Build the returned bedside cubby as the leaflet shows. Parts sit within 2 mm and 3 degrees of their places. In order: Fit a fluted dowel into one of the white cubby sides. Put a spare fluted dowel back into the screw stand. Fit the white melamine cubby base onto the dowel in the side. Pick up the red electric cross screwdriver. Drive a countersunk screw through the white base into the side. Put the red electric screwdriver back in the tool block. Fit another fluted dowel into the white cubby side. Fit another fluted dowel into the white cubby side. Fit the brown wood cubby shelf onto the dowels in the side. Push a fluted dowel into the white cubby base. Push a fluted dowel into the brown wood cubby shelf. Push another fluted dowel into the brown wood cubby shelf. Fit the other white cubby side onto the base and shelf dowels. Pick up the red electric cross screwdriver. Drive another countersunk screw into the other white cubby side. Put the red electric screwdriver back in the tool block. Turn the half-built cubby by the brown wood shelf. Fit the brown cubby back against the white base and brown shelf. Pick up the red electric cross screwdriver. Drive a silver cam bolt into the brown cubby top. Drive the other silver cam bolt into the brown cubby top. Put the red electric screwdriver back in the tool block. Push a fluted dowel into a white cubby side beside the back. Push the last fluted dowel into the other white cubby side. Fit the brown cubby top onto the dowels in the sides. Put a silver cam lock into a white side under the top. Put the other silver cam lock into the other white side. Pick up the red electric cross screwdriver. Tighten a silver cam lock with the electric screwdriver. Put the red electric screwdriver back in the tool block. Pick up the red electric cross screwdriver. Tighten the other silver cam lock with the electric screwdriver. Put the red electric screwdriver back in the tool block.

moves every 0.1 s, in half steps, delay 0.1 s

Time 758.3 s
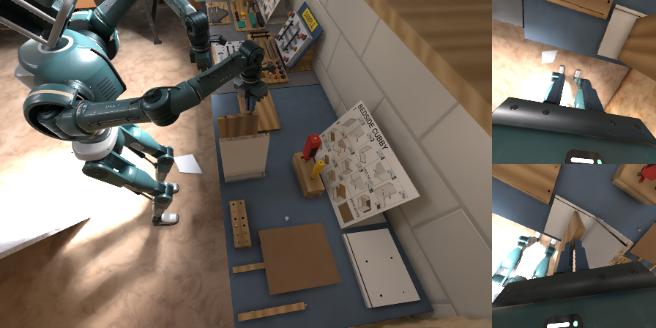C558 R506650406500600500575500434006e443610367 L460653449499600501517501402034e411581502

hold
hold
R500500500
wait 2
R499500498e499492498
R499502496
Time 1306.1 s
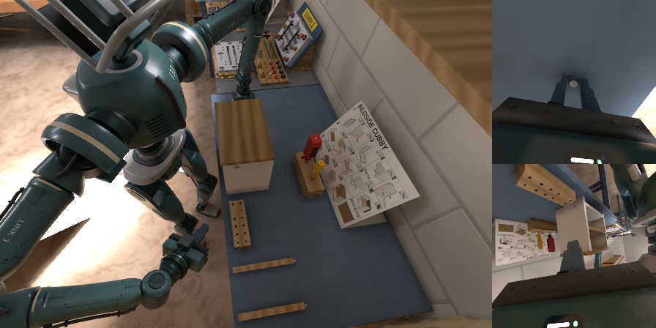C558 R473668302536550579408506539000e384612251 L499720468500600500400500492026e512591474

L498500501497500499500
hold
L500500500500500500475
hold
hold
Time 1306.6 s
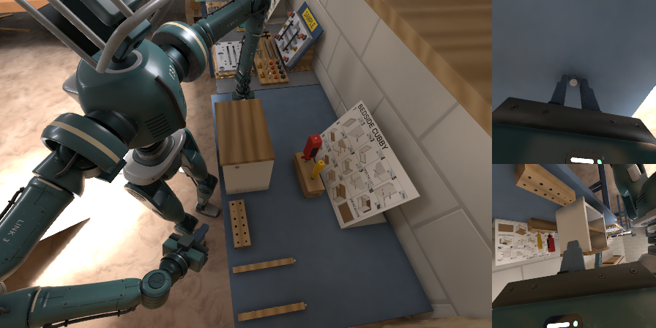C558 R473668302536550579408506539000e384612251 L499720468500600500400500492014e511591475

hold
hold
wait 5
L500496500
L500490500
L500476500497500499500
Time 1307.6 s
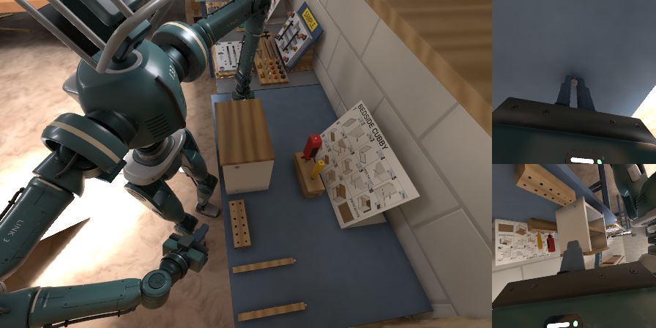C558 R473668302536550579408506539000e384612251 L499720468500600500400500492013e511590475

L498462501496500500500
L496456495489500500500
L495454493482500498500
L492460490475498497500
L491468488473498496500
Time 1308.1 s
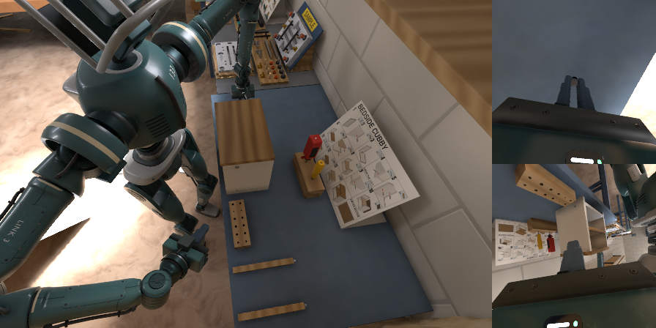C558 R473668302536550579408506539000e384612251 L498709467502599489400501492013e498579484

L490474487471500497500
L492474486471502497500
L492474486471502497500e418502543
L490470487470500495500e425504534
L491466484465500494500
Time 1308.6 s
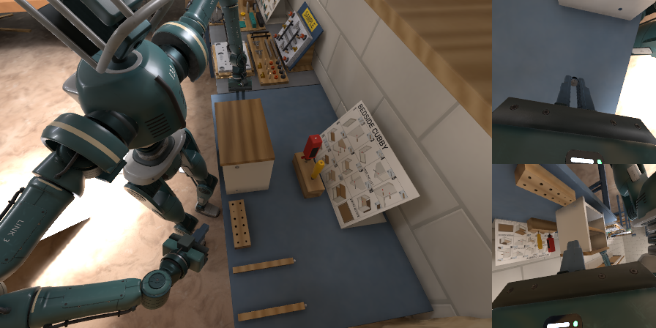C558 R473668302536550579408506539000e384611251 L495701463505592460400502492013e474578498

L491464482462500496500
L491462482462500496500
L490462480461500494500
L489462478461500494500
L487464473462500496500
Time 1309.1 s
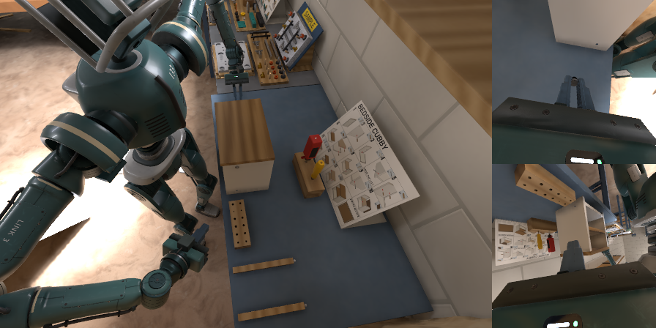C558 R473668302536550579408506539000e384611251 L493691458509574433401504491013e460581503

L484464465462502496500
L484464461462502496500
L484464461464500495500
L483464462464500495500
L483464462461500494500
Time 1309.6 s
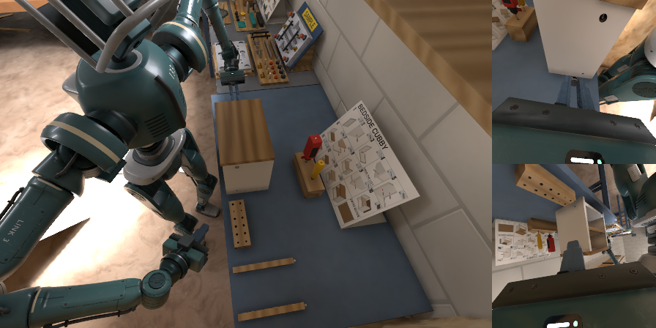C558 R473668302536550579408506539000e384611251 L488680448512543410401505489013e457586505

L483464462461502494500
L483464462462502496500
L484466461464500497500
L486468460466500496500
L488474459473502496500
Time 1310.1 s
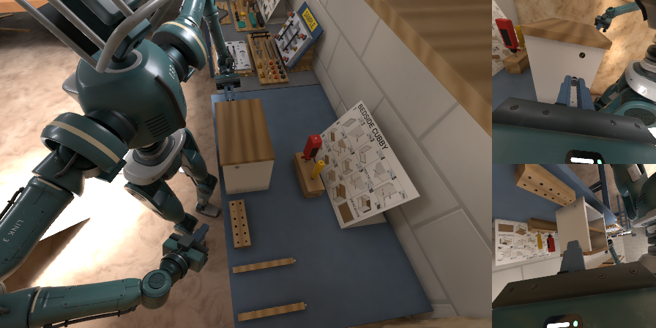C558 R473668302536550579408506539000e384611251 L484671437513509401401506488013e460594506

L493482460481502497500
L497490467491500499500
L500496474
L502500484
L501500493
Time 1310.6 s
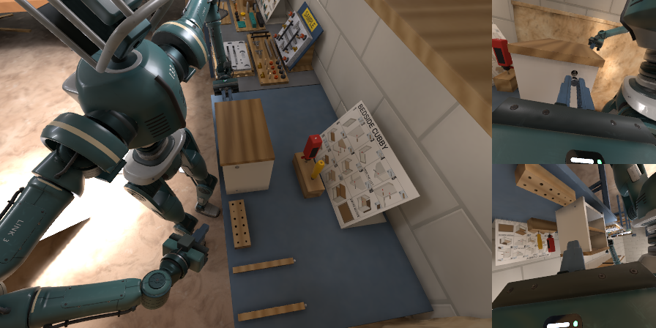C558 R473668302536550579408506539000e384611251 L483668430513500401401506488013e463597506

hold
hold
hold
L500500500498500501500
L499500498498500505500
L500500494499500509500
